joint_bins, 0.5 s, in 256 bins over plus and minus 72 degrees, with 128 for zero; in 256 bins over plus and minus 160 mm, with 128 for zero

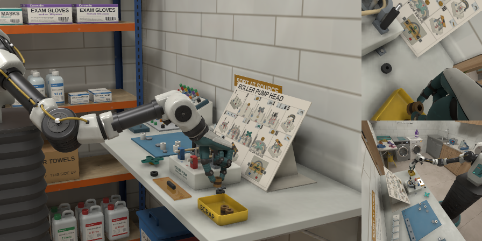R joints 30 49 71 48 -69 -27, 519 -602 96, 2 -20 -98, 99 13 -1, 7, tips 15 31 124, 16 62 126, 6 45 62, -10 42 56, -22 42 51. Torso joints 433. Base. Camera -99 -1666 554, 42 88 -24, 90 -43 0

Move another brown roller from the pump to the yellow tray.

129 127 119 130 134 121 0 128 128 128 128 128 128 128 128 128 128 128 128 128 128 128 128 128 128 128
